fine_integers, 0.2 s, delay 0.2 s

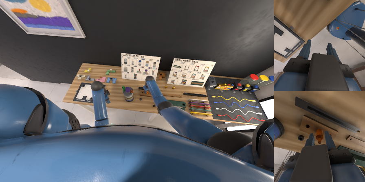R 554 -48 64, 0 0 -100, 56 -83 0, 38. L 362 306 201, 0 0 -100, -78 -62 0, 56. Base. Camera 94 8 947, 46 6 -89, 13 -99 0
55395,-4773,6437,30010,9284,28,3844,36234,30572,20084,28266,-13669,-8,5568,0,0,0

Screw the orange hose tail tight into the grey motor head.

55414,-4770,6406,30011,9283,31,1779,36222,30583,20084,28266,-13669,-8,5568,-2,7,-1
